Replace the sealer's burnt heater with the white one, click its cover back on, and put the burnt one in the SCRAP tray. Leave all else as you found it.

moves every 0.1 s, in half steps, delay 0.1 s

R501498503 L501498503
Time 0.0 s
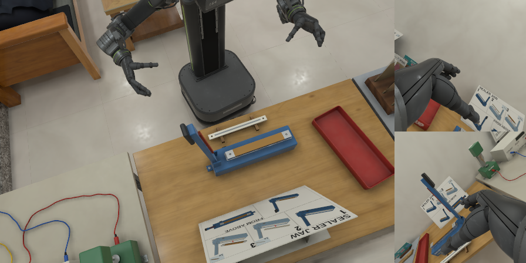C566 R451690384596516479476518405080t513490603i518589604m503590605r489590602l476588586e402725476 L578687414464510407412530537081t513510603i518411604m503411605r489410602l476412586e590748510

B501497499
B504488497
B509475494
B513463491
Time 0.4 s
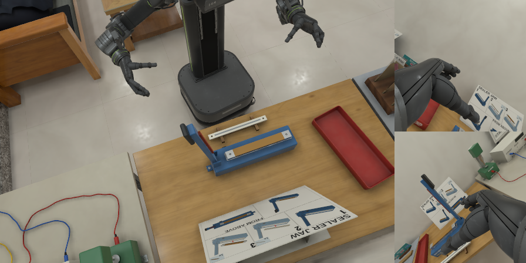C566 R447689382596516478475518405080t513490603i518589604m503590605r489590602l476588586e398725473 L574687411464509407412529538081t513510603i518411604m503411605r489410602l476412586e586747506

B517454488
B519446486
L499500502 B521441485
B521438485
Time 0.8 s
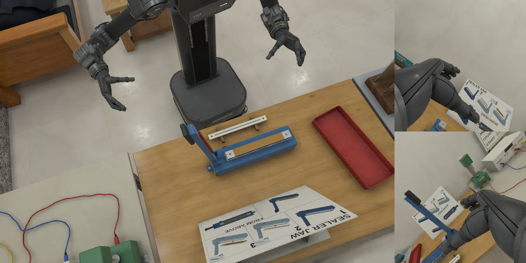C566 R425690366595516474472519406080t513490603i518589604m503590605r489590602l476588586e381725460 L553687391460510409414530541081t513510603i518411604m503411605r489410602l476412586e570747486

B521438484
B520441485
B519448487
R504496506 B516456489
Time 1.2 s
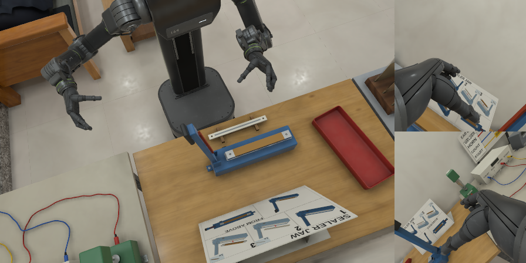C566 R400690351594515470468519407080t513490603i518589604m503590605r489590602l476588586e360725447 L529687370456510411416530545081t513510603i518411604m503411605r489410602l476412586e550748465

B512466491
B508477494
B504490497
hold
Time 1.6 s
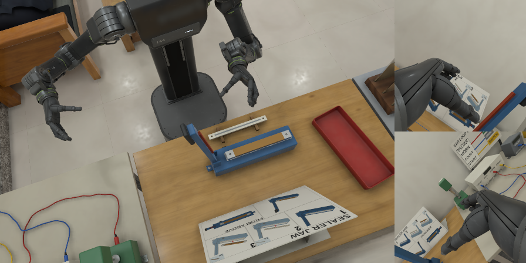C566 R389690345594515468466519408080t513490603i518589604m503590605r489590602l476588586e351725441 L518687361454510412417530546081t513510603i518411604m503411605r489410602l476412586e542748456

hold
hold
hold
hold
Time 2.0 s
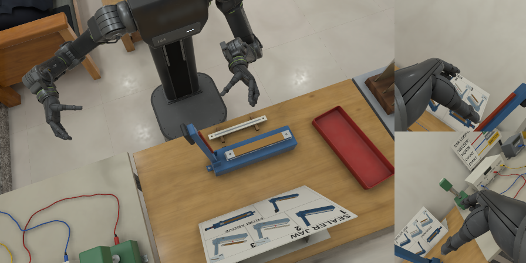C566 R390690345594516468466519408080t513490603i518589604m503590605r489590602l476588586e351725441 L519688361454510412416530546081t513510603i518411604m503411605r489410602l476412586e542748456

hold
hold
hold
Li499500500m500504500r500501500
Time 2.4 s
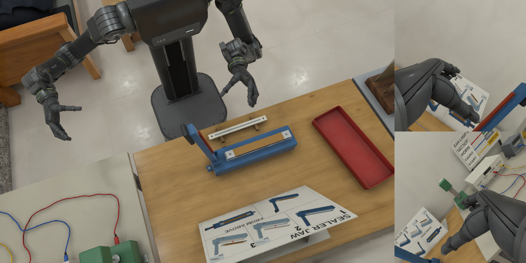C566 R390690345594516468466519408080t513490603i518589604m503590605r489590602l476588586e351725441 L519687361454510412416530546081t513510603i518411604m503411605r489410602l476412586e542748456

Li498500500m500524497r500515501l500505502
Li496500500m501545480r500540492l503528506
Li496500500m501546466r502553468l506550491
Lm501528462r502540454l506549467
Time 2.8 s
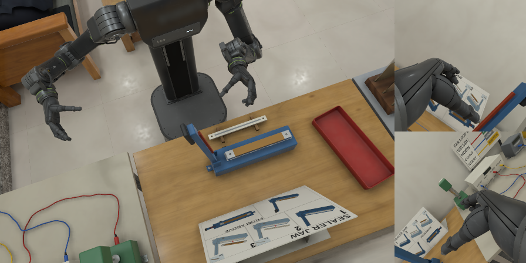C566 R390690345594516468466519408080t513490603i518589604m503590605r489590602l476588586e351725441 L519688361454510412417530546066t513510603i514411604m504453588r490449594l480440591e542748456

Lm501510475l502528460
Ll501506474
Ll501498490
Lr500500498l500499497
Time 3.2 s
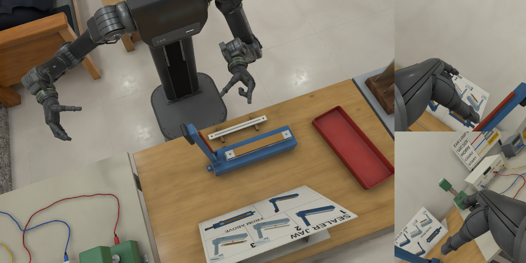C566 R390690345594516468466519408080t513490603i518589604m503590605r489590602l476588586e351725441 L519688361454510412417530546060t513511603i513412604m505463563r491467557l482467552e542748456

Rr500499500 Lm500500499l501500498
Ri501500500r500485501l500495502
Ri502500500m501500500r501459492l502472506
Rm502500500r502447467l506450491
Rr502461457l506451467
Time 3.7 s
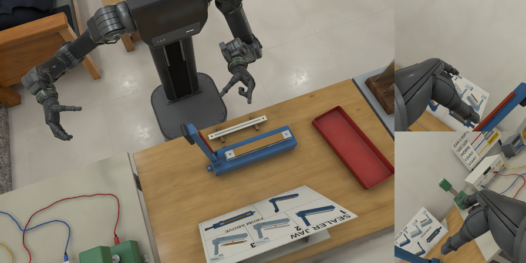C566 R390690345594516468466519408080t513490603i519589604m504590605r490562600l478571591e351725441 L519688361454510412417530546060t513511603i513412604m505463562r491467556l482467551e542748456

Rr501485464l502473461
Rr501498484l501494473
Rr500499494l501501491
Rr500499496l501500496
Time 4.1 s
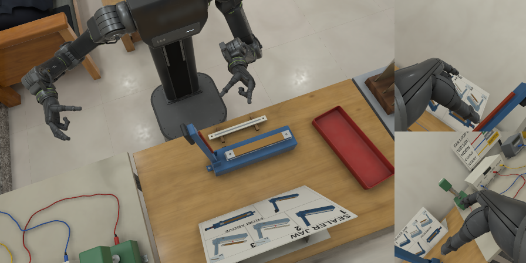C566 R390690345594516468466519408080t513489603i520589604m505590605r492534559l482533553e351725441 L519688361454510412417530546060t513511603i513412604m505463562r491467556l482467551e542748456

Rr500500498l500500498e512518487
Rr500500499e526536474
Re539550459
Ri500499500e547552454 Li500501500
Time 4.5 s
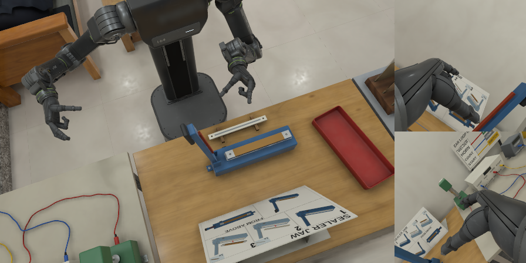C566 R390690345594516468466518408080t513489603i520589604m505590605r492534556l482533550e355729438 L519688361454510412416530546060t513511603i513412604m505463562r491467556l482467551e542748455

R508500500499498502500t500506501i500491501m500494500r500500499 L508504500t500494501i500506501
R521502500498496506500t500511501i500486501m500488500e509508484 L517510499502502499500t500489501i500511501
R545506497498490512500t500511501i500486501m500488500e488486492 L536524492506504495500t500488501i500510500
R571510492496484520500t500512500i500495500m500488500e479476485 L559538484511506491500t500487500
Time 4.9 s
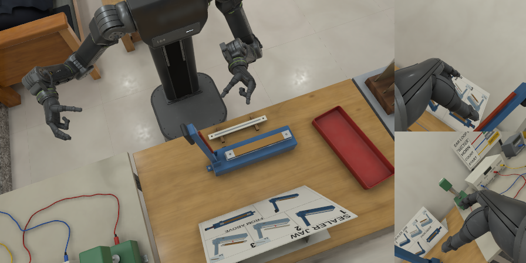C566 R391691345594517469467518407070t513497604i520578605m505582605r492533555l482533550e358732434 L520689361454511412417529547048t513503604i513422607m505463562r491467556l482467551e544747457

R598516485494476527500t500505500i500496500m500495500e476470470 L584554477514506488500t500488500i500507499
R618522481492472533500t500505500m500495500 L603566470517508486500t500494500i500504500r500499500l500500499
R631524481493468538500t500508500i500495500m500496500l501500499 L615574470519508485500t501477497i501523497m500500498r500499498l500500498
R639526481492466539500t501522498i500489500m500490499r500501498l501500498 L619576471520510483500t500497500i500503500m500501500r500499500l500500499
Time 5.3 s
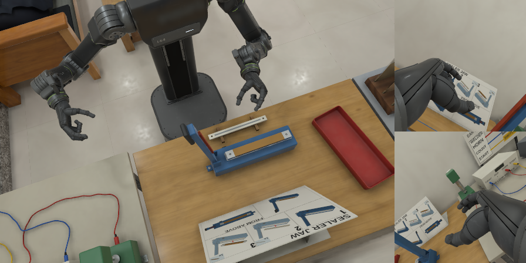C566 R407694343593530480476511403055t513505604i520572605m505573605r492533555l482533550e354727428 L533698357452521415421531553032t513491604i513430606m505463562r491466555l482467550e557741465

R641526482492466539500t500507500i500497500m500496500r500501500l501500500 L622576476520510483500t501487498i501513498m500500499r500500499
R642526480491466539500t500495500i500503500m500502500r500500501 L620576482520510483500t499507501i499492501m500500501r500500501l500500501
R642528486491468537500l500500501e483398390 L622576490522510482500
R639530495492470535500e498400387 L620576502525510478500
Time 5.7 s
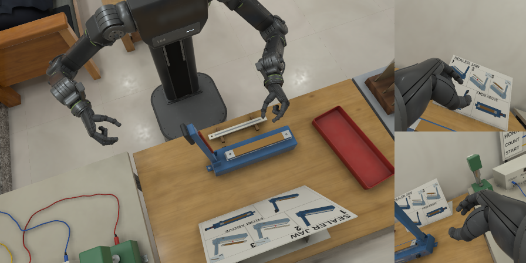C566 R429699340587549496494503400044t513513605i520569606m505569605r492534555l483533550e349713412 L551711353449534421427532561019t513482604i513439605m505463562r491466555l482467550e571728472

R633532510493476529500e524434392 L622574511530512476500t500504500
R628534526494480525500e550484402 L621572519533514474500
R628536540496484520500 L620566525533514472500
R631536551497486518500 L615558528531512474500
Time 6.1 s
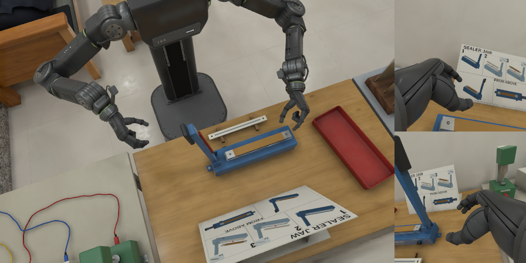C566 R450705342578562505507500400051t513508604i520572606m505572605r492534556l482533550e355708396 L569724354449553432437530571027t513488604i513434606m505463562r491466555l482467550e584707475

R635534559495486515500 L598546527526508476500
R636534563496488513500e616556424 L575532520520506483500e515446492
R636534563496488513500e612528425 L544520513514506489500
R633534565496488513500e608502424 L521510508508504494500
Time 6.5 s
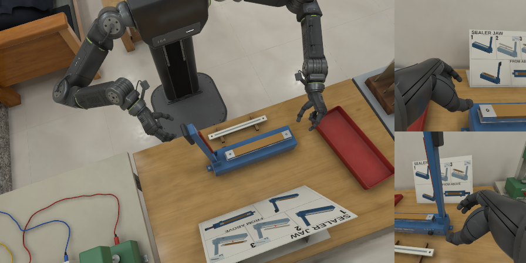C566 R471711350572569510514499401051t513507604i520572606m505572605r492534556l482533550e373717384 L585732358453567443444527578027t513488604i513434606m505463562r491466555l482467550e587696474

R631534564496486513500e608482424
R629536564496486513500e613472427
R629538557498488514500e617458430 L498498501
R628536547498488514500e621450438
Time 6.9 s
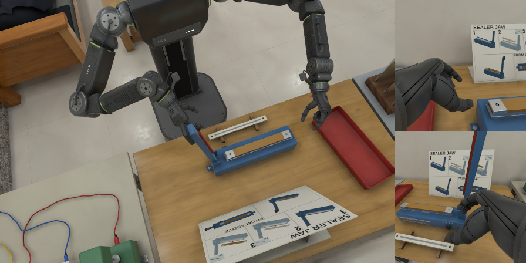C566 R492717361565575513521498402051t513507604i520572606m505572605r492534556l482533550e391714373 L587733359453569445445526580027t513488604i513434606m505463562r491466555l482467550e587695474

R628536526498490512500e623436445
R629534503498490512500e619428452
R626532475497492510500e617434466
R625528452497492510500
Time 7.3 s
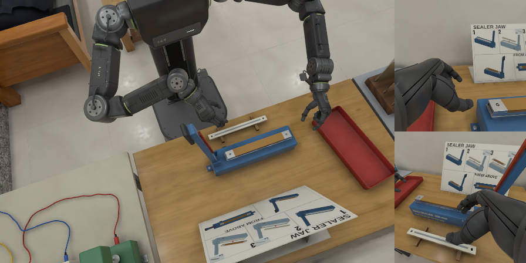C566 R513724365559579516527499404051t513507604i520572606m505572605r492534556l482533550e410704365 L587733359453569445445526580027t513488604i513434606m505463562r491466555l482467550e587695474

R625526437498492508500
R626526429498494508500
R618530433498494506500
R604534439499496504500
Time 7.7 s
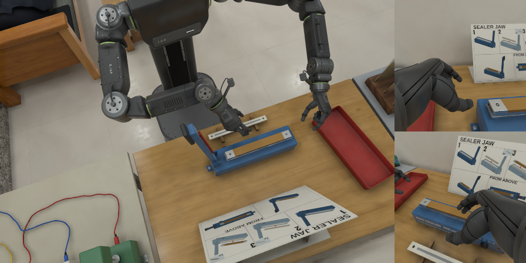C566 R534729355553583518532500405051t513507604i520572606m505572605r492534556l482533550e429699365 L587733358453569445445526580027t513488604i513434606m505463562r491466555l482467550e587695474

R581538453499496502500
R554542466499498502500
R529540479
R512534489
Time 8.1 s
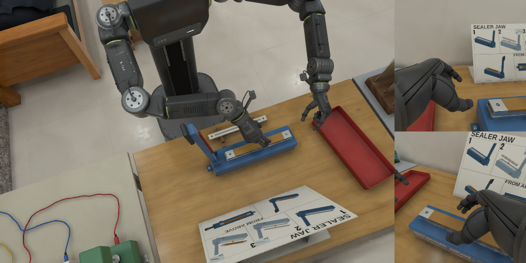C566 R547735348551584519534500406051t513507604i520572606m505572605r492534556l482533550e441700369 L587733359453569445445526580027t513488604i513434606m505463562r491466555l482467550e587695474

R503522497
R499512498
hold
hold
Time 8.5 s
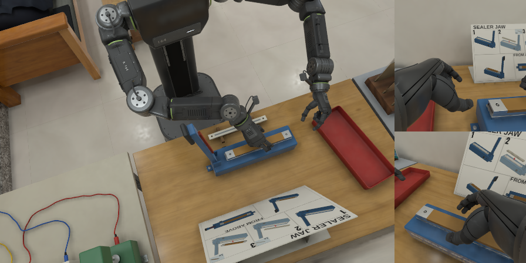C566 R548739347551584519534500406051t513507604i520572606m505572605r492534556l482533550e441701369 L587733359453569445445526580027t513488604i513434606m505463562r491466555l482467550e587695474

hold
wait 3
R495496503 L493496502
hold
hold
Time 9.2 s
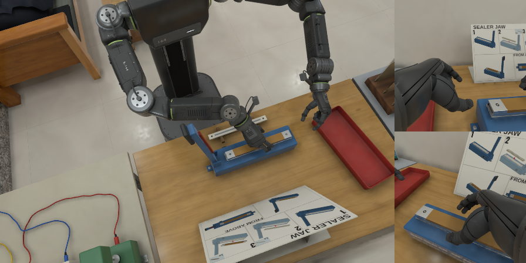C566 R548739347551584519534500406051t513507604i520572606m505572605r492534556l482533550e441701369 L586733359453569445445526580027t513488604i513434606m505463562r491466555l482467550e587695474

hold
L496496501
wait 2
R496500501
R492502498500502500500
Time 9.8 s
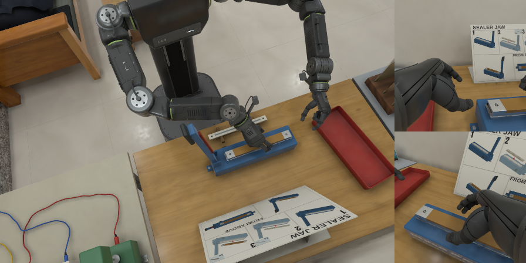C566 R548739347551584518534500406051t513507604i520572606m505572605r492534556l482533550e441701369 L586733359453569445445526580027t513488604i513434606m505463562r491466555l482467550e587695474

R491504495
R492506493
R492506493
R493508494498502499500
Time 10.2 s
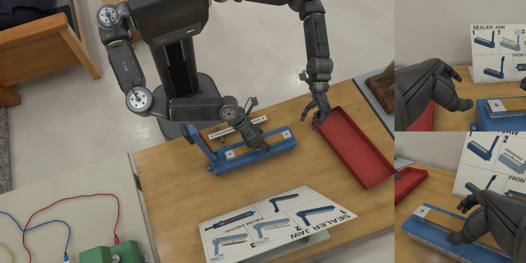C566 R547740346551584518533500406051t513507604i520572606m505572605r492534556l482533550e440702369 L586733359453569445445526580027t513488604i513434606m505463562r491466555l482467550e587695474

R495510496
R496512499
R498512501501500498500
R498512501
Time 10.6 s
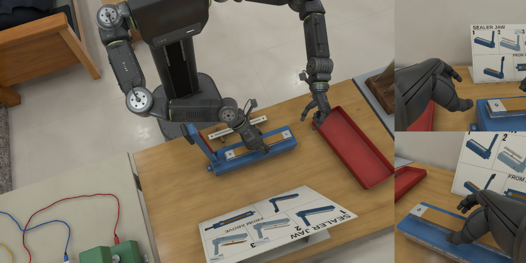C566 R546742346551584517532500405051t513507604i520572606m505572605r492534556l482533550e440703369 L586733359453569445445526580027t513488604i513434606m505463562r491466555l482467550e587695474

R498512501
R498512501
R498512501
R498512501
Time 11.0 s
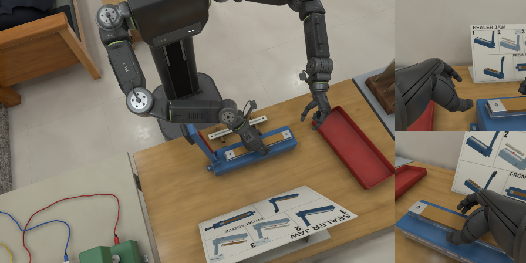C566 R546744346552584518533500405051t513507604i520572606m505572605r492534556l482533550e440704370 L586733359453569445445526580027t513488604i513434606m505463562r491466555l482467550e587695474

R498512501
R498512501
R498512501
R498498501
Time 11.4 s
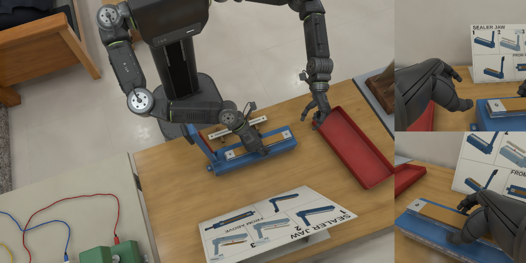C566 R546745346552584517532499405051t513507604i520572606m505572605r492534556l482533550e440705370 L586733359453569445445526580027t513488604i513434606m505463562r491466555l482467550e587695474

hold
hold
hold
hold
hold
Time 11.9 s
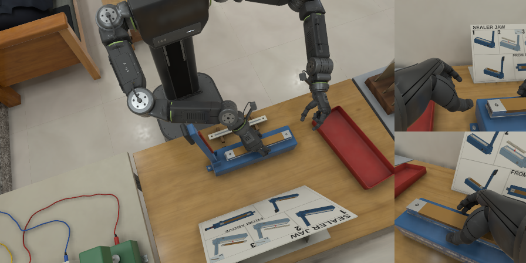C566 R546745346552584517532500405051t513507604i520572606m505572605r492534556l482533550e440705370 L586733359453569445445526580027t513488604i513434606m505463562r491466555l482467550e587695474

R498498501500500500500t500502500m500499500
R498496501499500504500t500506500i500496500m500495500
R497496503497500510500
R499496504494500519500t500505500i500496500m500495500
R501496504492500527500t500504500i500495500m500495500
R503496505488500532500t500504500i500495500m500495500
